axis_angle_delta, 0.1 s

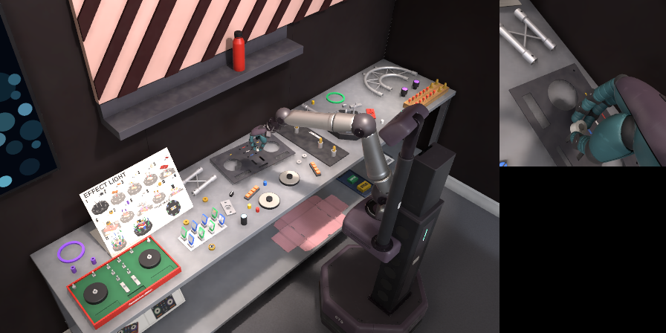R 614 234 177, 1 1 -100, 93 36 1, 9, tips 14 36 124, 23 60 125, 6 60 125, -10 43 56, -22 42 51. Base. Camera -641 1388 1588, 56 -49 -67, -66 -75 -1

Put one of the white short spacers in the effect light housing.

position: 0.0 0.0 0.0; gripper: 0.0; thumb: 0.0 1.1 -0.4; index: -0.1 -0.6 -0.2; middle: 0.0 -0.6 -0.2; ring: 0.0 0.0 0.0; little: 0.0 0.0 0.0
base: -0.4 -6.6 0.0
